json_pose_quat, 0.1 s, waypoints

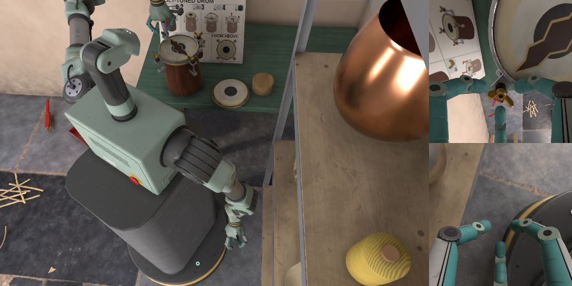R 88 -314 333, -34 -25 -91, -28 95 -15, 36, tips 0 -26 146, 22 13 147, -22 13 147. L 547 352 990, 0 0 -100, -60 -80 0, 44, tips 0 30 132, 26 -15 133, -26 -15 133. Base. Camera -223 -482 1839, 42 33 -85, 56 -83 -4
{"right": {"position": [0.088, -0.314, 0.333], "rotation": [0.187, 0.125, -0.969, 0.103], "gripper": 0.036, "thumb": [0.000, -0.026, 0.146], "index": [0.022, 0.013, 0.147], "middle": [-0.022, 0.013, 0.147]}, "left": {"position": [0.547, 0.352, 0.990], "rotation": [0.001, -0.948, 0.318, 0.000], "gripper": 0.044, "thumb": [0.000, 0.030, 0.132], "index": [0.026, -0.015, 0.133], "middle": [-0.026, -0.015, 0.133]}, "base": [0.000, 0.000, 0.000]}

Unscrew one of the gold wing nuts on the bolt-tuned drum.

{"right": {"gripper": 0.035, "thumb": [0.000, -0.026, 0.147], "index": [0.023, 0.013, 0.147]}, "left": {"position": [0.547, 0.352, 0.991], "rotation": [0.000, -0.886, 0.463, 0.000], "index": [0.026, -0.014, 0.133], "middle": [-0.027, -0.016, 0.133]}}
